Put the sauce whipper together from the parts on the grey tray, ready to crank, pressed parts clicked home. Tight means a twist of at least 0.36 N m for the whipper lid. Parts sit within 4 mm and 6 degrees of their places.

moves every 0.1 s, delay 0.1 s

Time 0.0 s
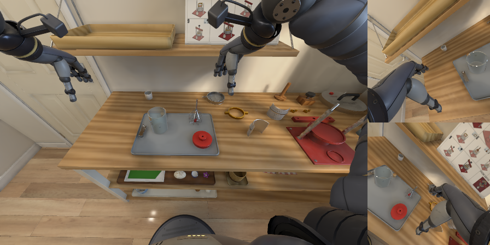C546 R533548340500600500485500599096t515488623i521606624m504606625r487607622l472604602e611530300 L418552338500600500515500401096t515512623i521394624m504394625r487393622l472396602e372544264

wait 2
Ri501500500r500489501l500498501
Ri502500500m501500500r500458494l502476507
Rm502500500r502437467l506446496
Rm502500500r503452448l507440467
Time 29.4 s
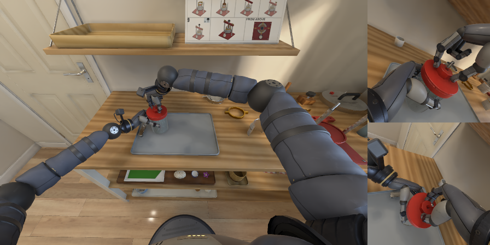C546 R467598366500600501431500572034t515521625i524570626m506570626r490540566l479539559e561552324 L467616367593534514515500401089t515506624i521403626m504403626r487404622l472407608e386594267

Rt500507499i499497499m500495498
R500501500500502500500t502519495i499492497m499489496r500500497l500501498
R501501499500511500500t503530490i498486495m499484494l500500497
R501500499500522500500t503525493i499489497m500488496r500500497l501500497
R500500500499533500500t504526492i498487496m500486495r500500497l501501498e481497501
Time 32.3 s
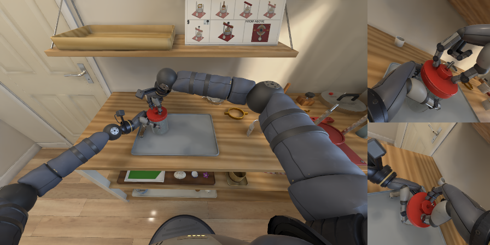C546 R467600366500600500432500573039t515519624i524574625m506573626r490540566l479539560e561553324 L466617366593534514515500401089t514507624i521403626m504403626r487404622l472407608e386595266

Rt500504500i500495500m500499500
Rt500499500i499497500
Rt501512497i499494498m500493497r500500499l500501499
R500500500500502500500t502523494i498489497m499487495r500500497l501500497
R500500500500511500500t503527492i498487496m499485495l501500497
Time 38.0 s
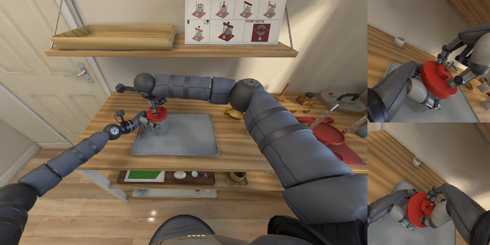C546 R467600366501600500494500600051t514513624i524580626m506579625r490541564l478539557e546551324 L466617367593534514515500401089t514507624i521403626m504403626r488404623l472407608e386595266

R500501500500452501500i500495500m500495500
R501501500500456501500t500505500i500495500m500495500
R500501500500473501500t500504500i500494500m500495500
R499502501t500504500i500494500m500495500
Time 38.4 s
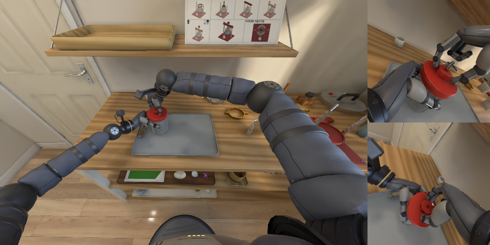C546 R468600366500600500433500574041t515518624i524574626m506574625r490541566l479539560e560553324 L466617366593534514515500401090t514507624i521403626m504403626r488404623l472407608e386595266

Rt500504500i500494500m500495500
Rt500504500i500494500m500495500
Rt500505499i500497499m500498499
Rt501518495i499491497m500492497r500500497l500500498 Lt500469503r500505500
R501501500500502500500t503530490i498485495m499487494 Lt500466502i500515502m500517499
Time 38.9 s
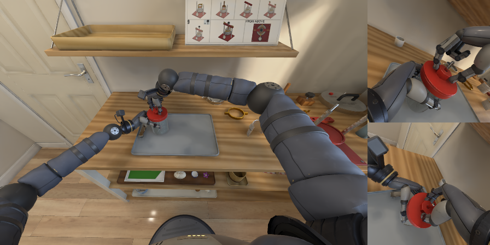C546 R467600366500600500431499572033t515521625i524569626m506570625r490541566l479539560e562554324 L467617367593534514515500401089t514507624i521403626m504403626r488404623l472407608e387595266

R500500500500513500500t504537486i497481494m499483493r500500497l501500497 Lt501463502i500516502m500518499r500506501
R500500500500525500500m499482493r500500497 Li500517502r501507501
R500500501500530500500t506537486i497480494m499481493r500500497l501501498 Lt500463502
R501500501500529499500i497481494r500500497l500500498
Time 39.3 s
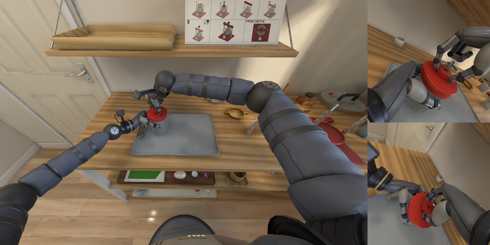C546 R467600366499600500446499584029t512524624i524567625m506570625r490540563l479539556e559553325 L467617367593534514515500401089t515506625i521403626m504403626r487404623l472407608e387595266

R502500501500522499500t511537485m500480492r500500497l500500498
R502501501500515500500
R502501501500512500500t516538485i497484494r500501497l500501498
R503501501499511499500
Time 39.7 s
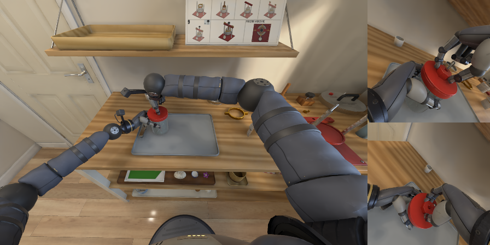C546 R467600366499600501476499597028t506524623i525565625m508570625r490540559l479540554e553551325 L467617366593534513514500401089t515506625i521403626m504403626r488404623l472407608e387595266

R502501501499511499500t518538484l500501498
R500500500500496500500 L500500500500500500500
Rt520538484m497479491r500501499l500501499
hold
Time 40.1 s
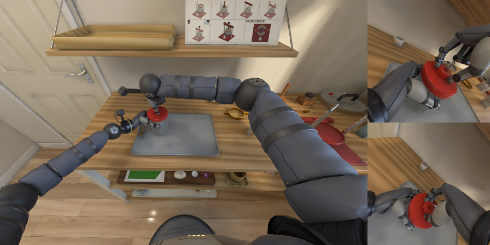C546 R467600366500600501480499598028t509524624i525565625m508570625r490541557l478541551e552551324 L467617366593535512513500401089t515506625i521403626m504403626r488404623l472407608e387595266

hold
Rt518539484i496483494r499501499
R500500501500508500500
R500500501500520501500t519539483
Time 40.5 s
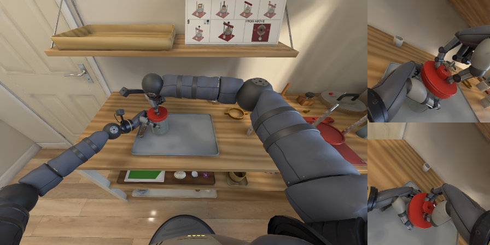C546 R467600366500600500479500598028t510524624i525565625m508570625r490542556l478542551e552551324 L467617366593534512513499401089t514506624i521403626m504403626r488404623l472407608e387595266

R500500501501522500500
R500500501501513500500
Rt520539483
R502500500500502500500 Lt503463502m500519499r500506501
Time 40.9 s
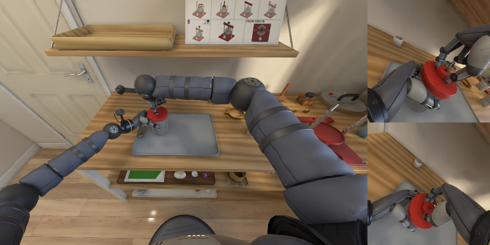C546 R467600366499600501501499600028t510524624i525564625m508570625r490543556l478542551e547550324 L467617366593534511512499401089t513506624i521403626m504403626r488404623l472407608e388596266

hold
Lt501482503i500509502m500510500r500503500
R500500501 L498501501t499500500i500501500m501500500r501500500
L497501501t500501499i500499500m500499500r500499500l500498500
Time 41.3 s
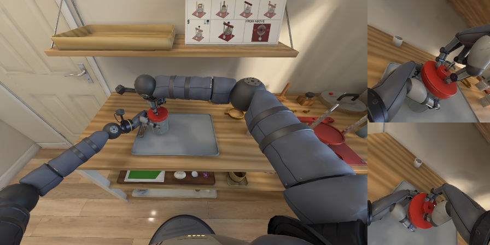C546 R467600366499600501501499600028t510524624i525564625m508570625r490543556l478542551e547550324 L467617366593534511512499401089t513506624i521402626m504403626r487403623l472407608e387596266

L498501500t501502499i500498500m500498500r500497500l500498499
Rt510539483i496481493m498482492 L497500500t501503498i500497500m499496500r500496500l500497499
Rt501537485i497480493m499486494 L495500499t501508496i500492496m500488496r500487497l500492496
Rt496536485 L491499498t500515492i500485491m500485493r500485494l499482490
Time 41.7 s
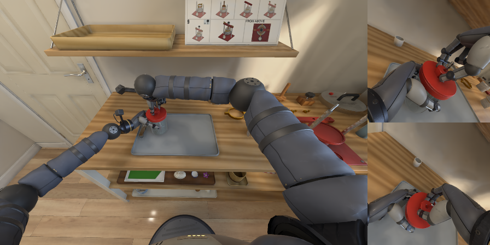C546 R467601366500600501503499600025t532525623i522567625m505563623r490543556l478542551e546550324 L465617366593534512513500401096t513511622i521396625m504398626r488399623l472405607e386596265

R500497500t492535486m500489495 L485497497t500511495i500485490m500488494r500488494l500484490
R501495499 L478494496t501504498i500492494r500494496l500490493
R503494499t490536486 L474493494t503499500i500499499r500497498l500495496
R507494498 L475492494501502501500t503499501i500502502l499496497
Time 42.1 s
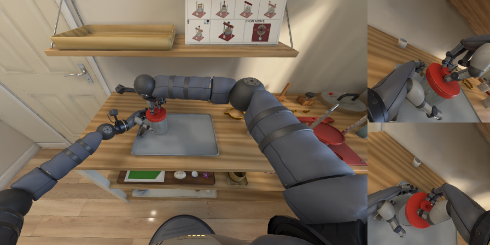C546 R467600366500600501503499600025t530525624i523567625m504564624r490543556l478542551e546550324 L459616365593535513514500401096t514523617i521382616m504385620r488385616l472390598e384596262

R510495496t490536485m501488494 L481492496504506504500l499496497
R512496496 L486492499506509506500t499501500
R514496497 L490493500507511507500
R513497497t496536485i498480493m501483492 L492492499508513508500
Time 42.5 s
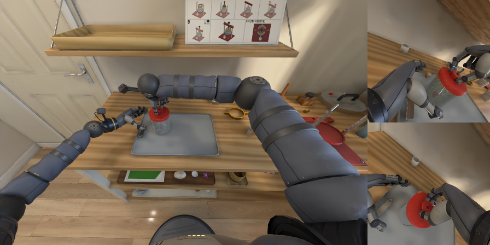C546 R471599365499600501503499600028t521525624i523567625m505567625r490543556l478542551e551549324 L450612363592539507506505400096t516522618i521384618m504384620r488383615l472387596e383596259

R510498497 L493492499508513508500
R508500498 L493492499508513508500
R505501499 L493492499508513508500
R502501499i497482493m499479491 L493493499508513508500
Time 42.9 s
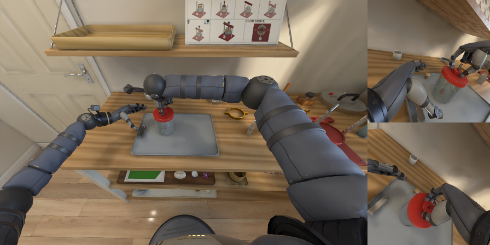C546 R476599364499600501503499600028t515525624i525566625m507570625r490543556l478542551e556549324 L446610363587550495485517403096t515522618i521384618m504384620r488383615l472386595e385595264

R501501499 L493492499508513508500
L494493499506510506500
R501500499 L497497499503504503500
hold
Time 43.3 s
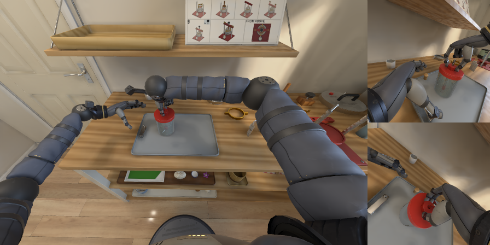C546 R476600364499600501503499600028t514525624i525566625m507570625r490543556l478542551e556550324 L443607362579560486465525410096t515522618i521384618m504384620r488383615l472386595e387592270

Rt505536485i496483494
hold
hold
Lt500498501i501503502m501501501r500509503l500501501
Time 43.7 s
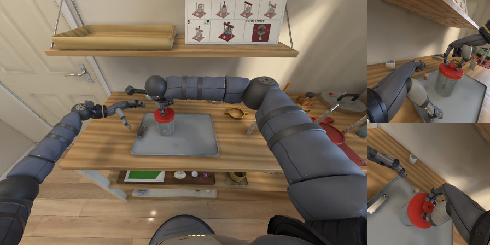C546 R476600364499600501503499600028t515524624i524566625m507569625r490543556l478542551e556550324 L443607362578561486464525410096t515522618i521384618m504384620r488383615l472386595e387592270

Lt500494504i502506505m501504503r499535502l501521510
Lt500491505i502509505m502508505r501570476l505556505
Lt500492504m502508504r503562456l507569477
Li501504502r502532453l505546456
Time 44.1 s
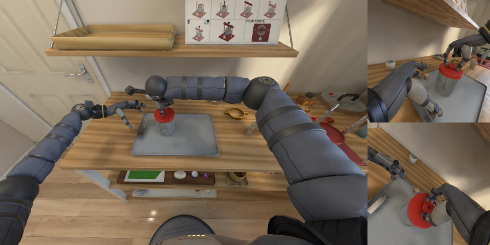C546 R476600364499600501503499600028t515524624i524566625m507569625r490543556l478542551e556550324 L443607362578561486465525410096t515517621i523390622m505388623r488428614l474415607e387592270

Lr501506474l502516464
Ll500501483
Lr500500498
Rt504535486m499481492 L501500500502503502500t500492501i500509501m500510500r500500498l501500497
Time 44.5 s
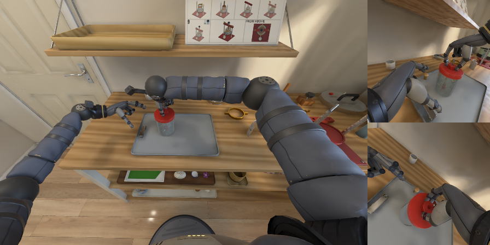C546 R476600364499600501503499600028t515524624i524566625m507569625r490543556l478542551e556550324 L443607362578561486465525410096t515513623i524394624m506393625r490459568l478461562e387592270

R500501500t504534487i498484495 L501502500505509506500t500488501i500512501m500513500
R501503500t502518495i499492498m499490497 L502503499507512508500t500486501i500513500m500513500e505491514
R501503500t499500500i499500500m500499500 L502504499508513508500i500512500m500513501
Rt500499500i499501500m500501500 L502504498508513508500i500513500m500513500
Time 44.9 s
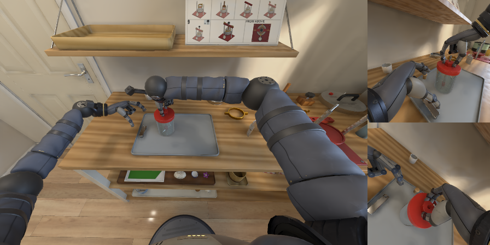C546 R476600364499600501503499600029t515524624i524566625m506569625r490543556l478542551e556550325 L443608362572567482453528416081t515502624i524407625m506406625r490460566l479461560e389590273

R501501500t500498500i500503500m501503500 L502504498508513508500i500513500m500512500
Rt500497500i500503500m500504500 L501504499508513509500t500498498i500512500m500512500
R501499500t499492499i500508500m500508500r500499502l500499501 L502503499508513509500t500491499i500510500m500511500
R501497499t500491500i499512500m500509500r501497503l500499503 L502502498508513508500t500488500i500505500m500505500
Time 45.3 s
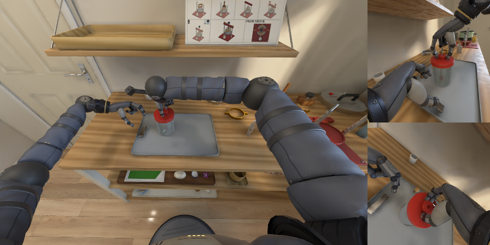C546 R476601364500600501503499600036t515521624i524570625m507572625r490543556l478542551e556550324 L443611361559578478434530432058t515496624i524423625m506422625r490460566l479461560e392587279

R500496499t500495500i500509500m500504500r500498506 L503503498508513508500t500488500i500503500m500504500
R500489500500500501500i500503500r500499504l501499506 L502504498508513508500t500488500m500502500
R500476500500500502500t500501500i500499500r500500503 L502505497507513508500t500494499i499505499m500505499
R504472500499499506500r500500502l500500503 L502505497508513509500t500499500i500501500m500501500
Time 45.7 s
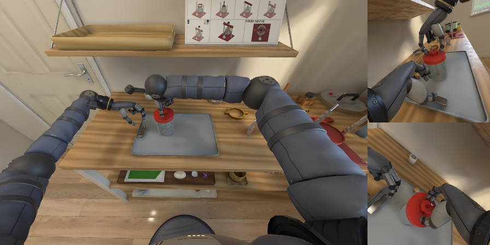C546 R476598364499600501503499600052t515513624i524581625m507579625r490540561l478540555e556549324 L443612360544587478418529450037t515481624i524429625m506429625r490460566l479461560e396584284

R509479501499498511500r500500502l500500502 L502505497508513509500t500495500i500502500m500502500
R513492502499498514500r500500502 L502505497508513508500t501482497i499507499m500507498r500500498l500499498
R516504502499498516500r500500502 L503505498508513508500t500497500i500501500m500500499r500501500l500499500
R518511502499497518500r500500502l501499501 L502505498508513508500t500505501i501496501m500496501r500500501l500500501
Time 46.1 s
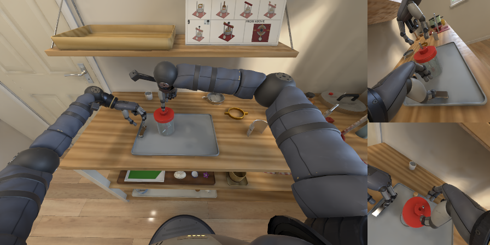C546 R479590365485599500501500600050t515514624i524580625m506579625r490540564l478540559e566548324 L443615359528594482407522471024t515472624i523434625m506434624r490460565l479461559e398582287

R518513502499497518500 L501504497508513508500i501494501
R519513502498498518500 L502505497508513508500
R520514502498498518500 L502506497508513508500
R519515502499497518500 L502508498507513509500e502495502
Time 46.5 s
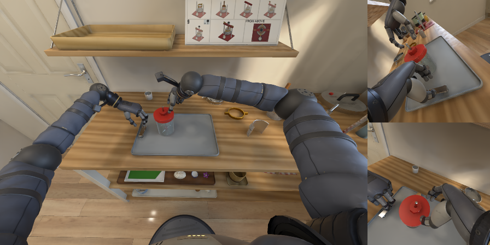C546 R486595366459591497497502600050t515514624i524580625m506579625r490540566l479539560e585558319 L443618358513599490401512493032t515476625i524430626m506430625r490460566l479461560e399581289

R517514502499497518500 L502510498508513509500e501495503
R516512502499497518500 L501508499506510506500
R515512502499497517500
R514512502499498517500
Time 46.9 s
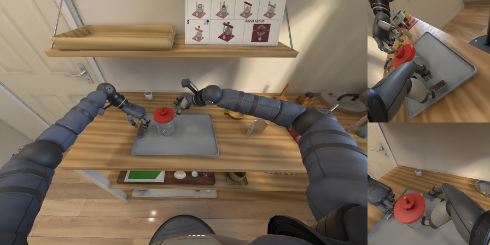C546 R493600366436576493492502600050t515514624i524580625m506579625r490540566l479539560e599568311 L443622358500600499401500512032t515477625i524430626m506430625r490460566l479461560e400579290

R514512502498498518500 L500500499500500500500
R515512502498497518500 L500500499
R515513501499497517500e513510486
R512510502500499514500e508509490
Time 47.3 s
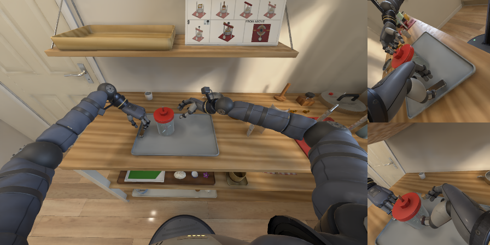C546 R499605367418556488487502599050t515514624i524580625m506579625r490540566l479539560e608574303 L444622358499600500401499513032t515477625i524430626m506430625r490460566l479461560e400579290

R506505502500500507500e503506495
hold
hold
hold
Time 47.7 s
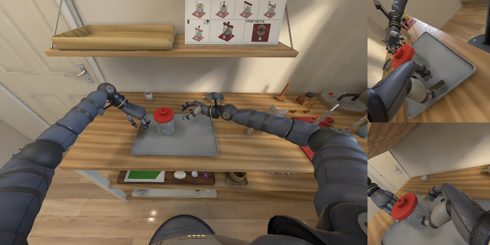C546 R502607368412545487486500599050t515514624i524580625m506579625r490540566l479539560e610576300 L443622358499600500401499513032t515477625i524430626m506430625r490460566l479461560e400579290

hold
L500508501
L500516502500501500500
L500518502
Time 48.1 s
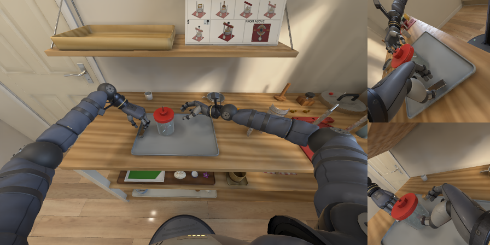C546 R502607368412545487486500599050t515514624i524580625m506579625r490540566l479539560e610576300 L443624358499600500401500513032t515477625i524430626m506430625r490460566l479461560e401581290

L500516501
L500513500
L500510499
L500505499
